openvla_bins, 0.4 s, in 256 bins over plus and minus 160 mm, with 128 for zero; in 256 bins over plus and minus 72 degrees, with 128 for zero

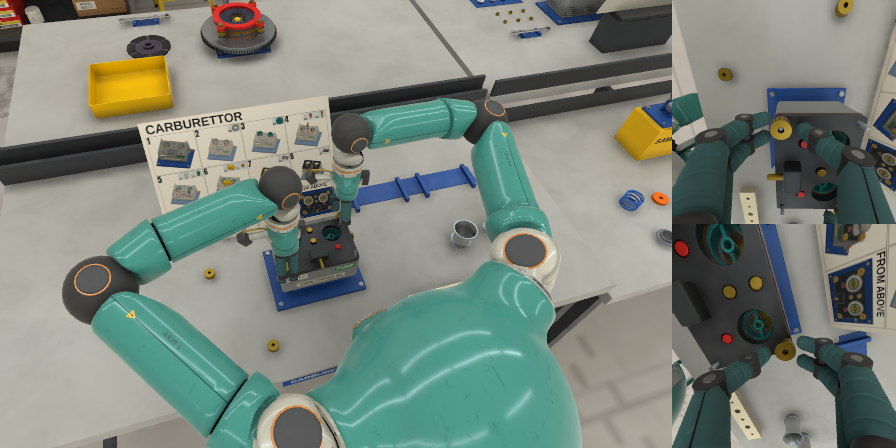R 14 -23 1011, -6 60 80, -7 -80 59, 28, tips 0 -23 145, 12 22 147, -12 22 147. L -105 83 931, -6 60 79, -24 -78 58, 28, tips 0 23 146, 12 -22 147, -12 -22 147. Base. Camera 932, 6 -60 -80

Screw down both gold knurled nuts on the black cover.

129 128 129 134 75 57 57 128 128 128 128 128 128 128 128 128 127 129 128 134 74 58 56 128 128 128 128 128 128 128 128 128 128 128 128
